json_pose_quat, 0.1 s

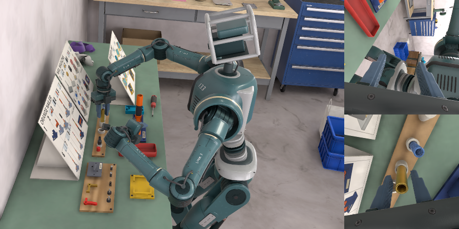R 562 -186 877, 0 -1 -100, -71 -71 1, 33. L 336 173 1028, -32 -87 -37, -39 -23 89, 55. Base. Camera 168 1683 1961, 3 -87 -48, -99 -9 11
{"right": {"position": [0.562, -0.186, 0.877], "rotation": [0.003, 0.923, -0.384, 0.000], "gripper": 0.033}, "left": {"position": [0.336, 0.173, 1.028], "rotation": [0.563, 0.784, -0.261, -0.016], "gripper": 0.055}, "base": [0.000, 0.000, 0.000]}

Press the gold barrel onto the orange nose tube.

{"right": {"position": [0.562, -0.186, 0.878], "gripper": 0.000}}
